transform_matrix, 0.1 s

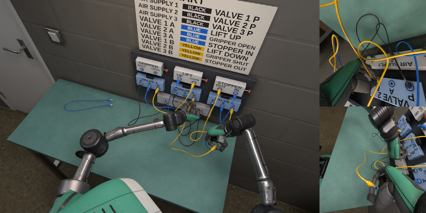R 528 -207 221, -25 -21 -95, 45 84 -30, 1, tips 19 35 106, 20 57 107, 7 45 63, -10 43 56, -22 41 51. L 720 -48 230, 100 0 0, 0 58 81, 0, tips 16 -42 124, 23 -58 125, 6 -48 125, -10 -43 56, -22 -42 51. Base. Camera 45 -133 1104, 56 21 -80, 34 -94 -1
right matrix: -0.858 0.449 -0.251 0.528 0.501 0.840 -0.209 -0.207 0.118 -0.305 -0.945 0.221; gripper: 0.001; thumb: 0.019 0.035 0.106; index: 0.020 0.057 0.107; middle: 0.007 0.045 0.063; ring: -0.010 0.043 0.056; little: -0.022 0.041 0.051
left matrix: 0.000 -0.001 1.000 0.720 0.811 0.584 0.001 -0.048 -0.584 0.811 0.001 0.230; gripper: 0.000; thumb: 0.016 -0.042 0.124; index: 0.023 -0.058 0.125; middle: 0.006 -0.048 0.125; ring: -0.010 -0.043 0.056; little: -0.022 -0.042 0.051
base: 0.000 0.000 0.000

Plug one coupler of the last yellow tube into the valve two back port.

right matrix: -0.858 0.448 -0.251 0.528 0.500 0.840 -0.209 -0.207 0.118 -0.305 -0.945 0.221; gripper: 0.000; thumb: 0.019 0.043 0.103; index: 0.020 0.049 0.103; middle: 0.007 0.044 0.063; ring: -0.011 0.042 0.057; little: -0.021 0.041 0.051
left matrix: 0.000 -0.001 1.000 0.721 0.811 0.584 0.001 -0.048 -0.584 0.811 0.001 0.230; thumb: 0.015 -0.044 0.123; index: 0.023 -0.057 0.125; middle: 0.006 -0.048 0.124; ring: -0.010 -0.043 0.057; little: -0.021 -0.041 0.052
